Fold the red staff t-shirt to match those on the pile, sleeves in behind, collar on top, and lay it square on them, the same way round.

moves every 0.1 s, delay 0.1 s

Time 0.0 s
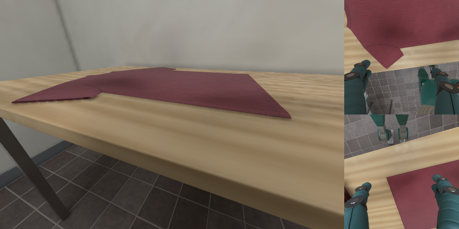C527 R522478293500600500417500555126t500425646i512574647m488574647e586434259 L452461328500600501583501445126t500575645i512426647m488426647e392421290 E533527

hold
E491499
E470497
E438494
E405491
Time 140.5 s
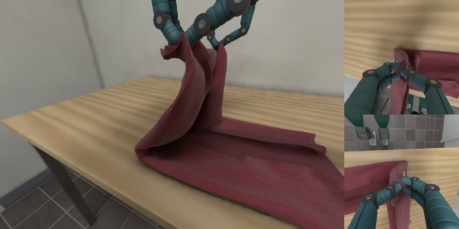C529 R504500292476596511414473544000t500494641i512506644m488507644e584464261 L530500343475596512586528457000t500505641i512492645m488494644e473450314 E526529

hold
hold
hold
hold
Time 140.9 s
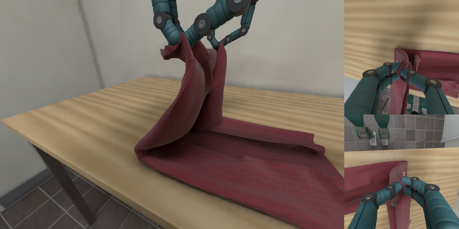C529 R504500292476596511414473544000t500494641i512506644m488507644e585464260 L530500343475596511586527457000t500505641i512492645m488494644e474450313 E526529

hold
hold
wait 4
R499500500 B500499500
R498500501 L498500501 B500498500
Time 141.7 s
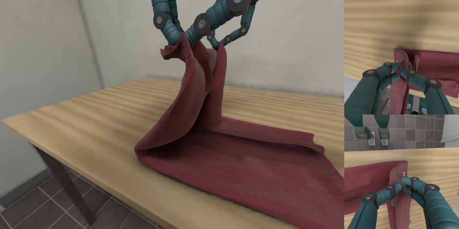C529 R504500292476596511414473544000t500494641i512506644m488507644e585464260 L530500343475596511586527457000t500505641i512492645m488494644e474450314 E526529

R498500501 L497500501 B500497500
R497500501 L497500501 B500496500
R495500502 L496500502 B500495500
R494500502 L495500503 B500494500
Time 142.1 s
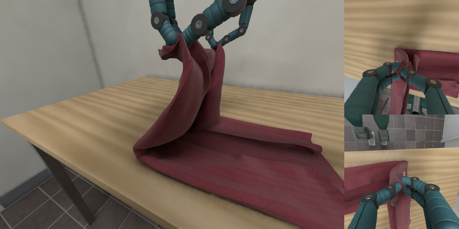C529 R503501293476596511414473544000t500494641i512506644m488507644e584464261 L529500343475596511586527457000t500505641i512492645m488494644e473450314 E526529

R494500503 L493500503 B501493500
R493500503 L492500503 B501492500
R492500504 L492500504 B500491500
R490500504 L491500504 B500490500
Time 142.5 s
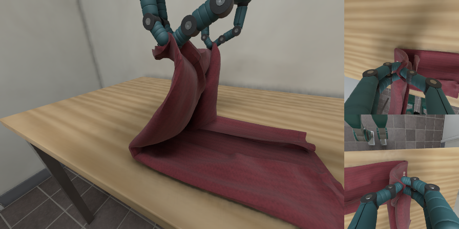C529 R500501294476596511414474544000t500494641i512506644m488507644e581463262 L526500344475596512586527457000t500505641i512492645m488494644e470450315 E526529

R489499504 L489499504 B500490500
R489499505 L489499505 B501489500
R488500506 L488500506 B501487500
R487500506 L488500506 B501486500
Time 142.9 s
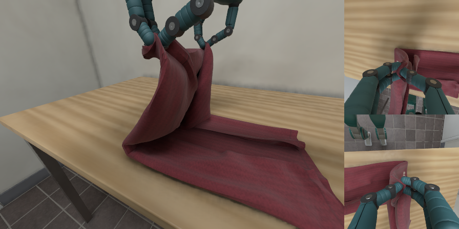C529 R496500296476596511414474544000t500494641i512506644m488507644e577463264 L521500346475596511586527457000t500505641i512492645m488494644e466450317 E526529

R487500505 L487500506 B500486500
R486500505 L486499506 B500486500
R485500506 L485500507 B501485500
R485500507 L485500507 B501484500
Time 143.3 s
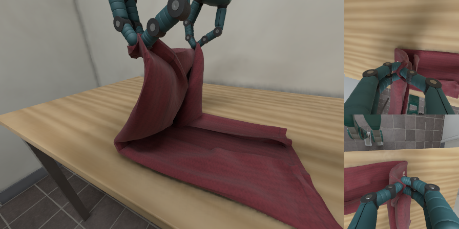C529 R489500299476596511414474544000t500494641i512506644m488507644e570462267 L515500349475596511586527457000t500505641i512492645m488494644e460450318 E526529

R486500507 L485500507 B501483500
R485500506 L485500506 B501483500
R483499506501500500500 L484499507 B501483500
R483500507 L483500508 B500483500
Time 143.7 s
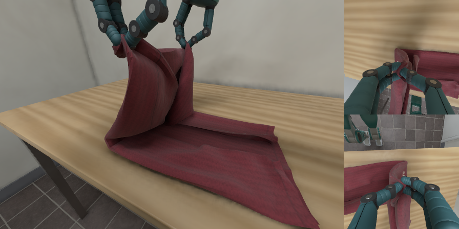C529 R483500302476596511414474544000t500494641i512506644m488507644e564462268 L509500352475596511586527457000t500505641i512492645m488494644e454449319 E526529

R483500507 L483500508 B500483501
R484500507 L484499507 B501483501
R483500507 L484499507 B501483500
R484500507 L484500508 B501483500
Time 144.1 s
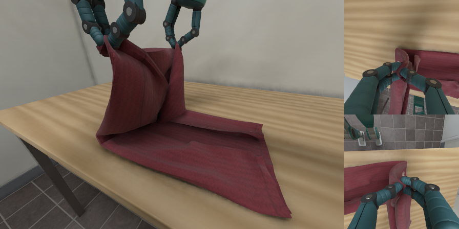C529 R476500305476596511414473544000t500494641i512506644m488507644e557461270 L502500355475596511586527457000t500505641i512492645m488494644e449449320 E526529

R484500507 L484500507 B501483500
R484499507 L484500507501500500500 B501483500
R484500507 L484500507 B501483500
R484500506 L485500507 B500484500
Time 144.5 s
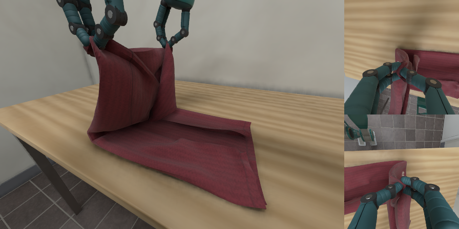C529 R469500308476596511414473544000t500494641i512506644m488507644e549460270 L495500358475596511586527457000t500505641i512492645m488494644e443449321 E526529

R485500506 L485500507 B500484500
R485499506 L485500506 B501484500
R486499506 L486499506 B501485500
R487500507e484494498 L487500506 B501486500
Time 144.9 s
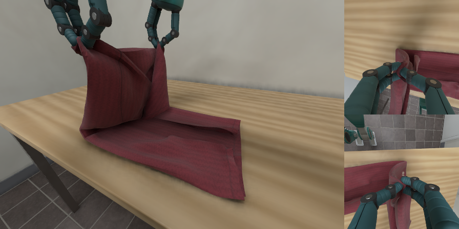C529 R463500311476596511414473544000t500494641i512506644m488507644e541460270 L489500361475596512586528457000t500505641i512492645m488494644e438449321 E526529

R487500506 L487500506 B500487500
R487500504 L487500505 B500488500
R489500504 L489500505 B501488500
R490500505 L490500505 B501489500
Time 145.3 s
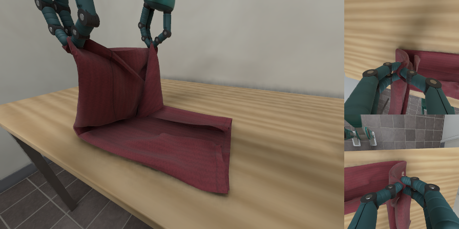C529 R457500313476596511414473544000t500494641i512506644m488507644e534458269 L483500363475596512586527457000t500505641i512492645m488494644e433449320 E526529

R491500505 L491500505 B500490500
R491500504 L491500504 B500491500
R492499502 L492499503 B500492500
R494500502 L494500503 B501493500
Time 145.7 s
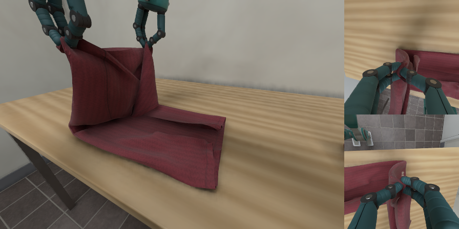C529 R453500315476596511414473544000t500494641i512506644m488507644e528457268 L479500366475596511586527457000t500505641i512492645m488494644e431450320 E526529

R495500503 L495500503 B501494500
R495500503 L495500502 B500495500
R496500502 L496500501 B500497500
R497500500 L497499501 B500498500
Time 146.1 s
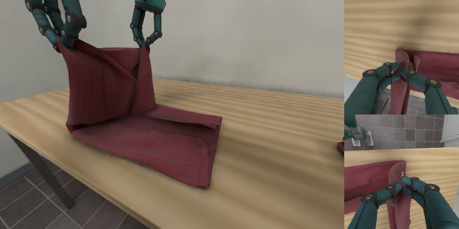C529 R451500316476596511414473544000t500494641i512506644m488507644e525457267 L477500366475596511586528457000t500505641i512492645m488494644e429449320 E526529

R498500500
hold
hold
hold
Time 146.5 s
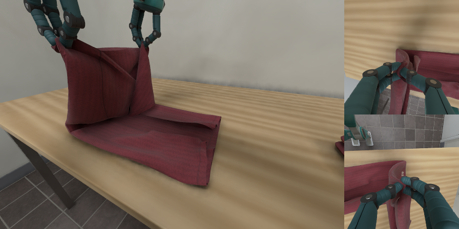C529 R450500316476596511414473544000t500494641i512506644m488507644e524457267 L476500367475596511586527457000t500505641i512492645m488494644e429450320 E526529

L500500500
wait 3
R501501499 L501501499
R503502499500500501500 L503502498
R504503498 L505503498501500501500
